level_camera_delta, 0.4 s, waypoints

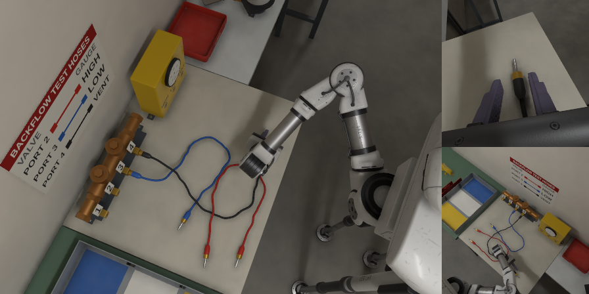R 210 1241 529, 39 61 69, 88 -1 -48, 36. Camera 1279, 2 93 36, 100 -3 0

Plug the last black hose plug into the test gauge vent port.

R506514506500498500501
